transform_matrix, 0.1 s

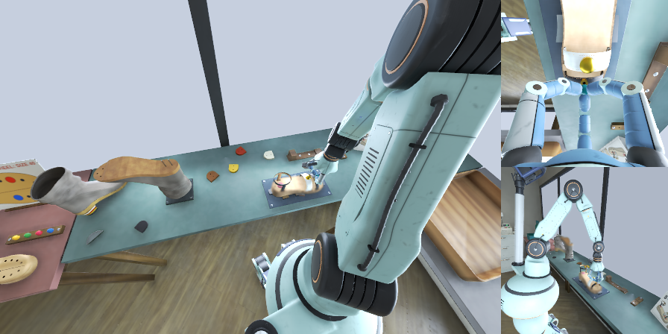R 268 -226 82, 1 0 -100, 77 -64 1, 9, tips 0 -13 133, 11 6 133, -11 7 133. Base. Camera 37 184 717, 51 -21 -84, -38 -93 0
matrix: 0.635 0.772 0.010 0.268 0.772 -0.635 -0.001 -0.226 0.006 0.008 -1.000 0.082; gripper: 0.009; thumb: 0.000 -0.013 0.133; index: 0.011 0.006 0.133; middle: -0.011 0.007 0.133
base: 0.000 0.000 0.000

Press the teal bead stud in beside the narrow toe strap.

matrix: 0.635 0.772 0.010 0.268 0.772 -0.635 -0.001 -0.226 0.006 0.008 -1.000 0.072; gripper: 0.000; thumb: 0.000 -0.004 0.128; index: 0.002 0.000 0.126; middle: -0.002 0.001 0.127
